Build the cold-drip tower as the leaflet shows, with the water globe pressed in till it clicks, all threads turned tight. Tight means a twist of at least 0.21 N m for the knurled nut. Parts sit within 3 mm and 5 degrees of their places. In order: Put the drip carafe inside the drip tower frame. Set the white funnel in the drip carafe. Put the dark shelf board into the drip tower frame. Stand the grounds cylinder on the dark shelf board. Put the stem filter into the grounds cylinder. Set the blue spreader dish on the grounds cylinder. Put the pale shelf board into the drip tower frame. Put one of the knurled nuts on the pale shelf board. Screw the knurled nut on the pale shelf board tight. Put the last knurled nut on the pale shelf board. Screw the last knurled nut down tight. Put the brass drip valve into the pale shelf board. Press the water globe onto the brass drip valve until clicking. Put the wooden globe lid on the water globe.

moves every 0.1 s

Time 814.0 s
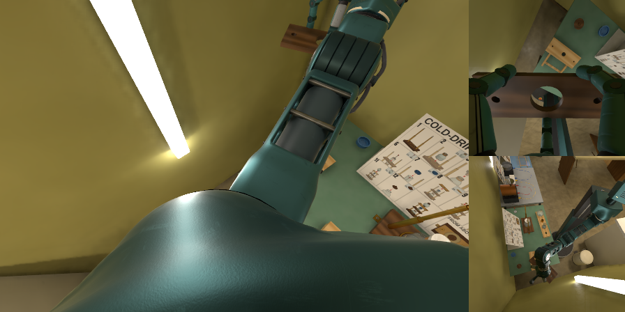C562 R558578384500600500563500422110t500440654i550529653m438536652e539554321

B500500503
B500500505
B500500507
B500500509
B500500510
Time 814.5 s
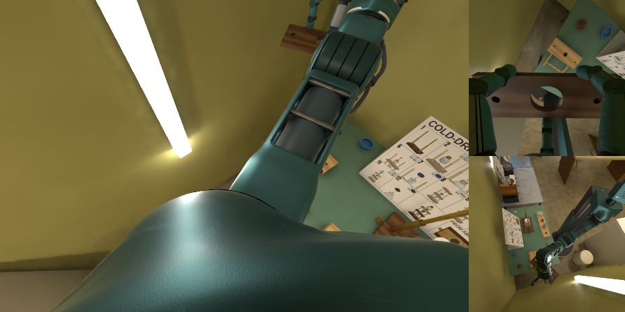C562 R558579384500600500562500422110t500440654i550529653m438536652e539554321

B500500511
B500500513
B500500514
B500500515
B500500515
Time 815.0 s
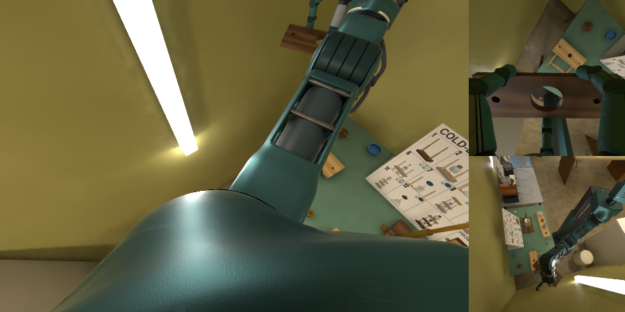C562 R558579384500600500563500422110t500440654i550529653m438536652e539554321

B500500516
B500500517
B500500518
B500500518
B500500517
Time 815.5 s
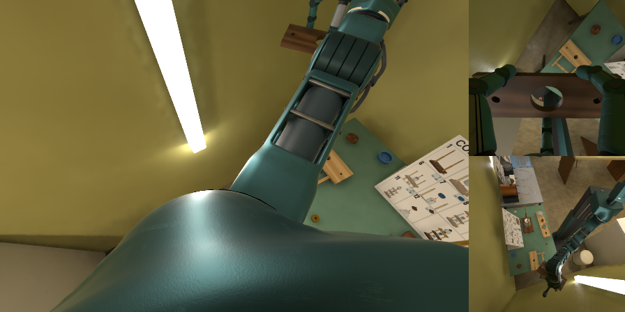C562 R558579384500600500563500422110t500440654i550529653m438536652e539554321

B500500517
B500500517
B500500517
B500500516
B500500515
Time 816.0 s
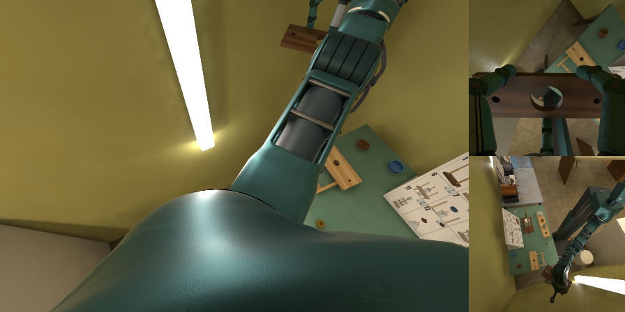C562 R558579384500600500563500422110t500440654i550529653m438536652e539554321

B500500514
B500500513
B500500512
B500500511
B500500510
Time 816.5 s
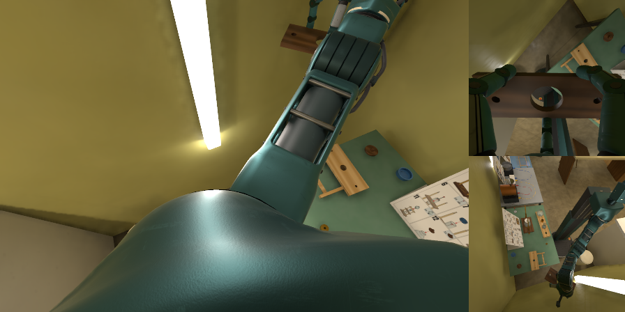C562 R558579384500600500563500422110t500440654i550529653m438536652e539554321

B500500508
B500500506
B500500504
B500500503
hold
